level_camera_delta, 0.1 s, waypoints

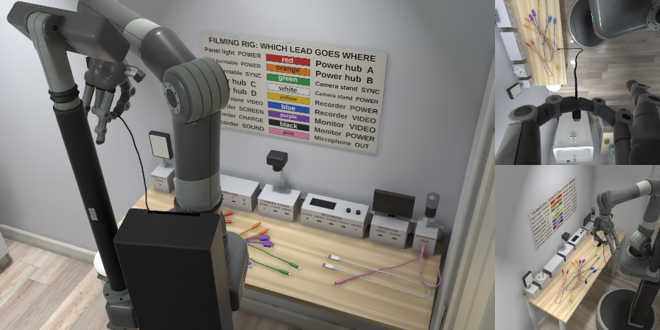R -384 677 1172, -9 100 1, -47 -4 -88, 0, tips 0 -13 158, 30 94 176, 0 8 161, -30 94 177. Base. Camera 1312, -3 59 81, 100 6 0

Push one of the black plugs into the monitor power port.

R496496499500501500501t500509495m500485491 B500500500
